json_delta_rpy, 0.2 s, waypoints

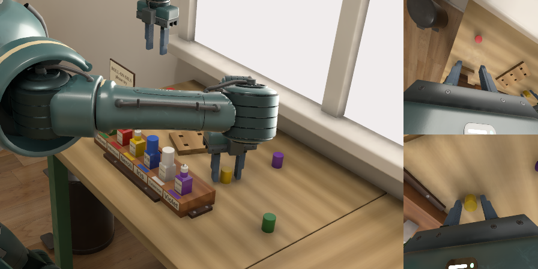R 480 -190 19, 0 0 -100, 93 -37 0, 44. L 566 229 167, 0 0 -100, 23 -97 0, 40. Base. Camera -242 -943 699, 57 67 -49, 79 -61 7

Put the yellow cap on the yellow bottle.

{"right": {"position": {"x": 0.1, "y": 0.0, "z": 0.1}, "rotation": {"roll": -0.5, "pitch": 0.1, "yaw": -0.1}, "grip": 0.01}, "left": {"position": {"x": -0.1, "y": 0.1, "z": -0.2}}, "base": {"forward": -0.5, "left": 0.2, "turn_left": 0.0}}
